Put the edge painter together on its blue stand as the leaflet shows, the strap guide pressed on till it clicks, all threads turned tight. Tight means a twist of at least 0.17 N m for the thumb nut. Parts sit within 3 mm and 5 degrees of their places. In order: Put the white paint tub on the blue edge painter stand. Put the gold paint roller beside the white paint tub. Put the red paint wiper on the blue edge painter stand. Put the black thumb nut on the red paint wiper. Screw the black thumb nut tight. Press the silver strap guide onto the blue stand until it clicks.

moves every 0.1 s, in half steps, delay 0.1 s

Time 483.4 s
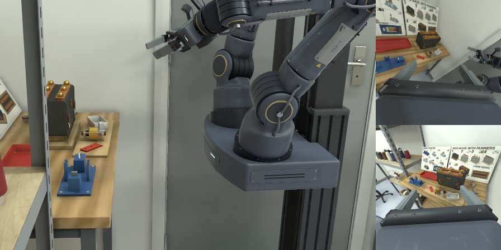C516 R480564676426528439437502578110e562493669 L493543578440545566553460575110e604506552

hold
B499504500
B497514500
B494528500
B490541500
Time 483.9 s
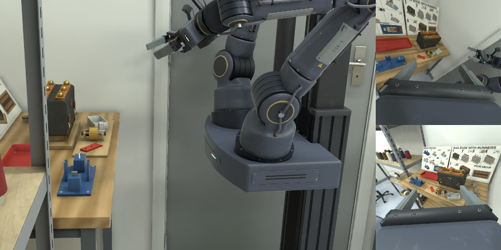C516 R482564671426528439437502578110e564493664 L495543573440546566553460575110e606506547

B488551500
B487558500
B486561500
B486560500
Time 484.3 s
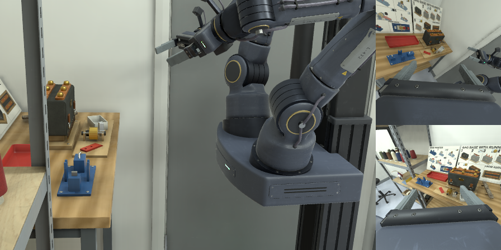C516 R491564652426528439437502578110e571493648 L503543554440545566553460575110e613506531

B488554500
B489547500
B492536500
B495523500
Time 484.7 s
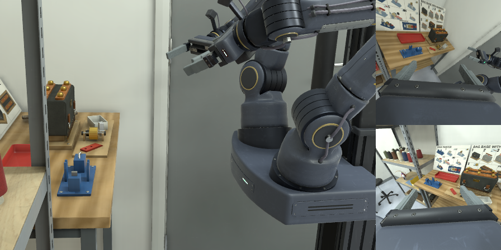C516 R500563630426528439437502578110e580493626 L512544532440545566553460575110e623506509

hold
hold
hold
hold
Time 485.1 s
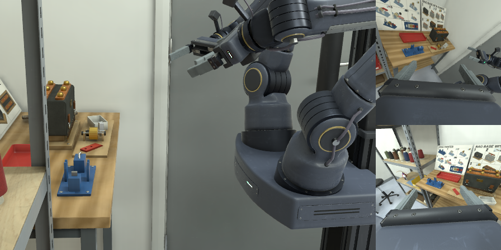C516 R501564628426528439437502578110e582493621 L514543530440545566553460575110e625506503

hold
hold
hold
R492504505501500498460
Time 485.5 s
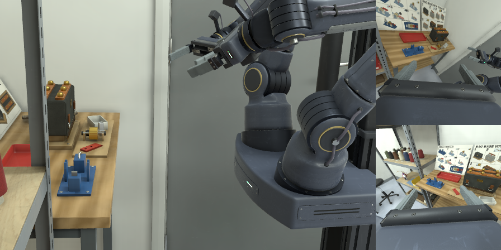C516 R501564627426528439437502578110e582493621 L514543529440545566553460575110e625506503

R483512509501502498460
R468524518503504495460
R455534529504504493500
R438544537506506490500
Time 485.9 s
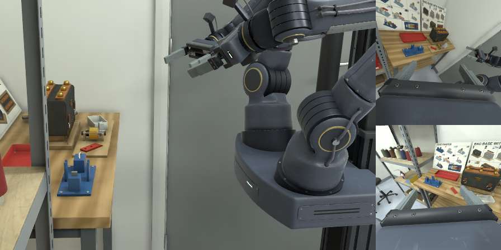C516 R496567630426531441438502579103e580493625 L514544529440545566553460575110e625506503

R425554544509508489460
R417560548510510487464
R415562552510510487500
R415562552510510487500
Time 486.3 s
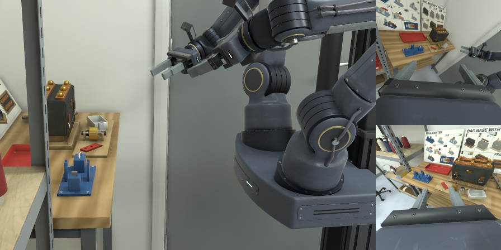C516 R480579639426540446442503582046e567493643 L514544529440545566553460575110e625506503

R414562551510510487500
R416562550510510487500
R415562552510512487500
R415560552510512487500
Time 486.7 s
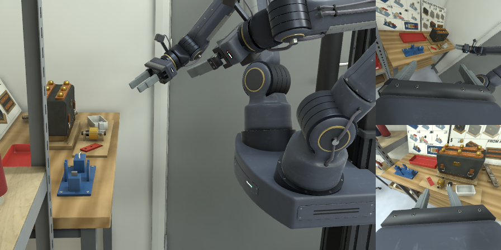C516 R460594651427552455449502586046e547502661 L514544529440545566553460575110e625506503

R416558550509510489500
R422556549509510489500
R427554547509510489500
R440546538508508491500
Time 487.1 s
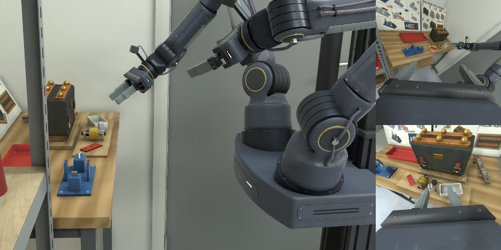C516 R443607661429561463455501589046e533511669 L513544529440545566553460575110e625506503

R454540531506506494500
R470536519505506496500
R484532511
R495516504
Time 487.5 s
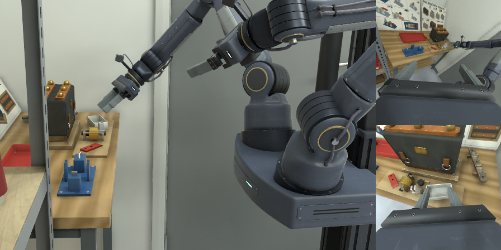C516 R435614666431564467458500591046e526516671 L513544529440545566553460575110e625506503

R501504503
hold
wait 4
R504496498
hold
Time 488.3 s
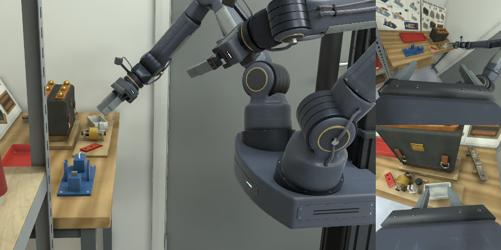C516 R435616666430564468458500591046e524518672 L513544529440545566553460575110e625506503

R503496499
hold
hold
R499502495500498500500
R495506492
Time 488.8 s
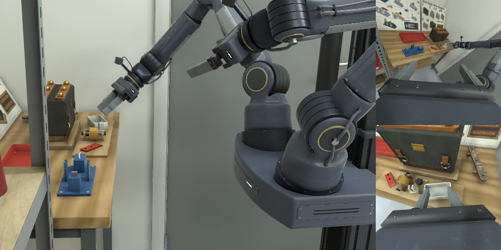C516 R435616666431564467458500591046e524518672 L513544529440545566553460575110e625506503

R492514490500498500500
R487520490
R483526490
R482524491
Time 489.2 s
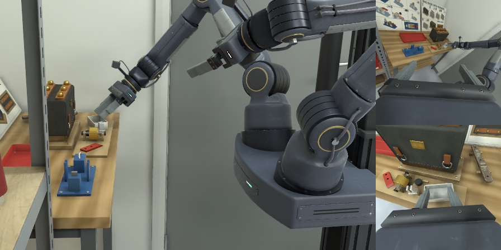C516 R432620664431564467457500590046e521521673 L513544529440545566553460575110e625506503

R488518493
R494510494500500500521
R499504497
R500502500
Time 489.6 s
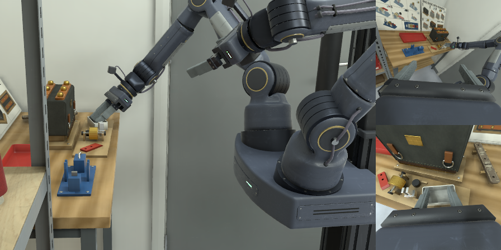C516 R430623663431564467457500590046e519524674 L513544529440545566553460575110e625506503

hold
hold
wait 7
R503486499
R503468499
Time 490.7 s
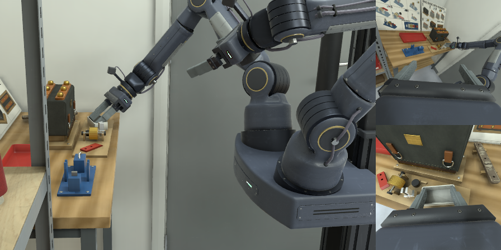C516 R430623663431564467457500590060e519524674 L513544529440545566553460575110e625506503

R502442497
R502426489
R503428476500502500500
R506440459501504498500
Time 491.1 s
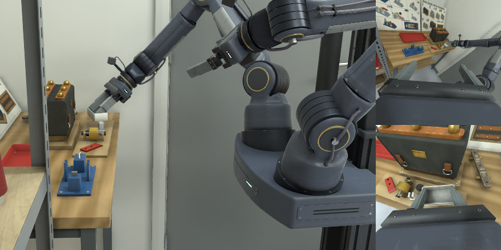C516 R430613662431564467457500590060e522518669 L513544529440545566553460575110e625506503

R509464438502506497500
R512482418502508497500
R512494402500508496500
R512498398500508496500
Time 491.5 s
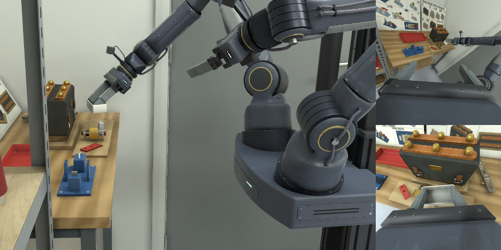C516 R432605647431566471462500592060e527509662 L513544529440545566553460575110e625506503

R512500418500508496500e502502508
R510502441e504518535
R509502454501504498500e502532550
R510500457501504498500e498532546
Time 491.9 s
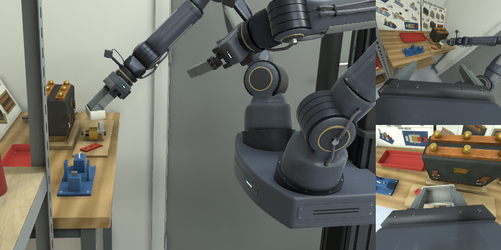C516 R433605632431568474466501594060e528511664 L513544529440545566553460575110e625506503

R507496453501504498500e491526527
R509496426499506497500
R513498401500510496500
R513498389502510497500
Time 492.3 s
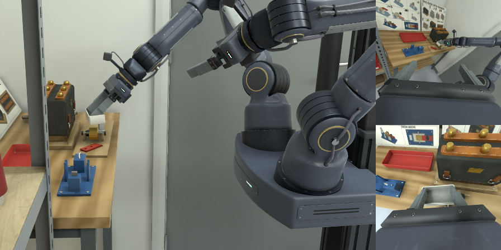C516 R435605621432570477469501595060e525517671 L514544529440545566553460575110e625506503

R514498387502510497500
R515498385500510496500
R516498388500510496500
R516500388502512497500e432526431
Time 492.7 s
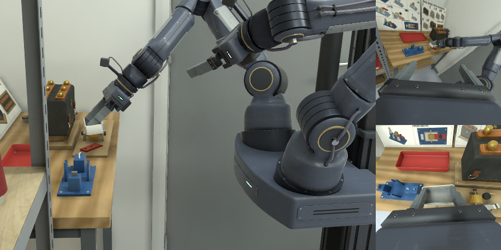C516 R438605597433572483477501597060e512520663 L513544529440545566553460575110e625506503

R516500391502512497500e436528424
R514500394502510497500e444524418
R514498399502510497500e452522413
R514502410501508498500
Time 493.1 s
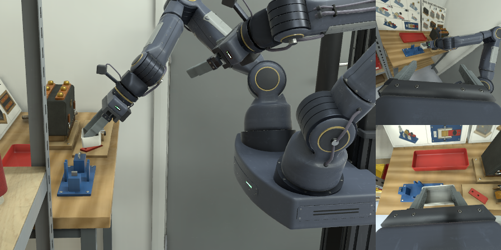C516 R441605571434574491486500599060e496527642 L513544529440545566553460575110e625506503

R513504428499506497500
R507506453500504500500
R506504471500502500500
R504502486
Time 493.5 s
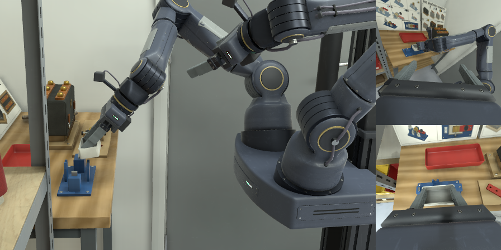C516 R442606558434575494490500600060e493530632 L513544529440545566553460575110e625506503

hold
hold
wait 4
R501498503
hold
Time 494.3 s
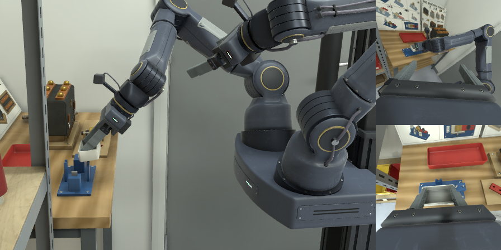C516 R443607556435575494490500600060e492530630 L513544529440545566553460575110e625506503

hold
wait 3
R490500501500502500500
R478504501
R469506500498500499500
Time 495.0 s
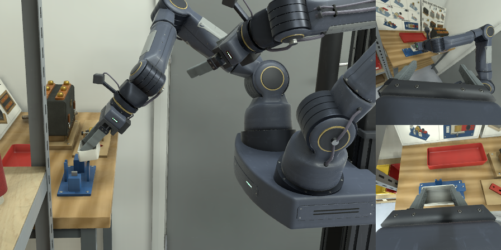C516 R442607557435575494491500600060e492530630 L514544529440545566553460575110e625506503

R468508499
R475508499
R486508501
R495508501
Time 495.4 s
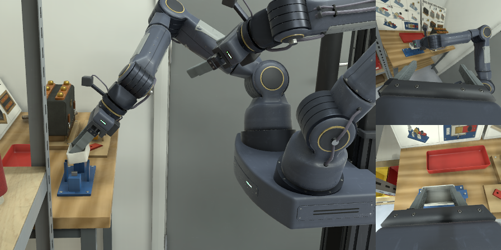C516 R435609556435576494491500600060e490533630 L513544529440545566553460575110e625506503

R499510502
R500508500
R498506499499500502500
R500508500495500509500
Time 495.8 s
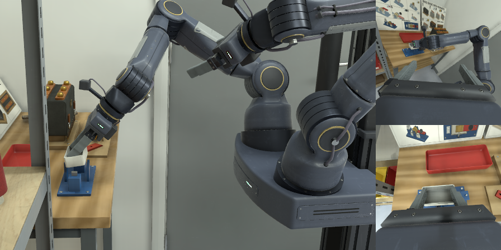C516 R434611556435576494491500600060e489535629 L513544529440545566553460575110e625506503

R503510502490502513500
R502506504492502509500
hold
R502498501
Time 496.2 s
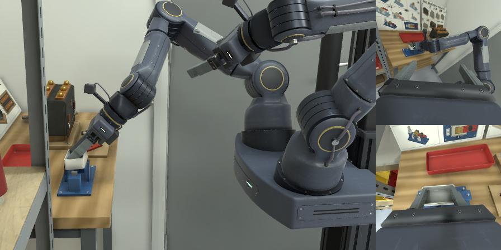C516 R434613556430571491491504600060e489536630 L514544529440545566553460575110e625506503

hold
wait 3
R503502502494500510500
R505506503489500519500
R505510503492500514500
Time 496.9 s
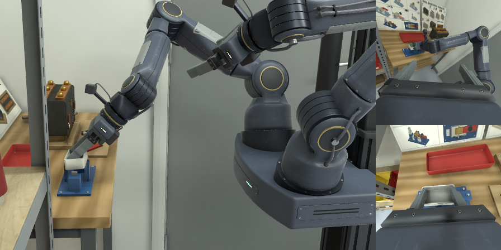C516 R434613556428569490491506599060e489536630 L513544529440545566553460575110e625506503

R504510505
R502508504502500501500
R502510501504500500500
R502506501504500500500
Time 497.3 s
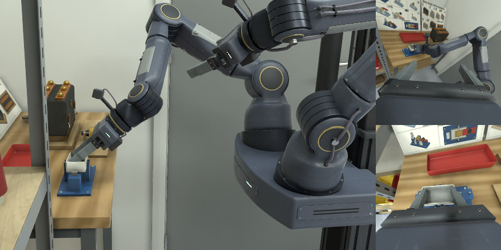C516 R435615557424564487491508599060e488537631 L513544529440545566553460575110e625506503

R501502503
hold
hold
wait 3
R502508501508502502500
